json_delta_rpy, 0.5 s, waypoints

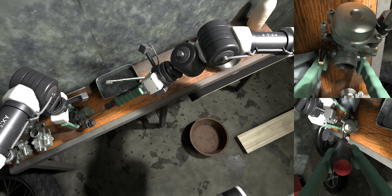R 686 102 195, 17 79 -58, 52 -57 -63, 26. L 761 315 30, 1 3 -100, -97 22 0, 42. Camera 421 102 805, 35 -11 -93, -42 -91 -5

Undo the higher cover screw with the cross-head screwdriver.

{"right": {"position": {"x": 0.3, "y": 0.1, "z": -0.7}, "rotation": {"roll": -6.8, "pitch": 46.1, "yaw": -39.0}, "grip": 0.00}, "left": {"position": {"x": -0.1, "y": -1.1, "z": -3.9}, "rotation": {"roll": -0.1, "pitch": 0.0, "yaw": 0.2}, "grip": 0.27}}
